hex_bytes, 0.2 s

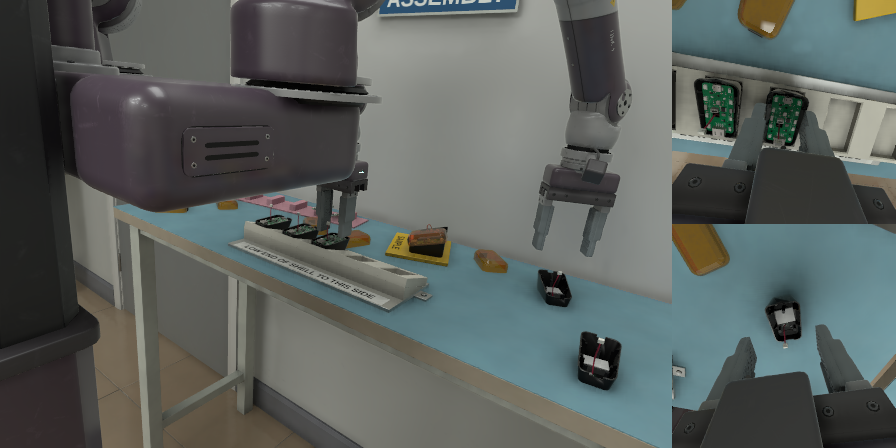R 384 209 662, -1 100 0, 99 1 -17, 64. L 16 236 748, 1 100 0, 79 0 -62, 38. Base. Camera 302, 2 30 96, 100 -8 0

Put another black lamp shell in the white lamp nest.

7F880590A8008008005158408007F58077F8802FFF800800800
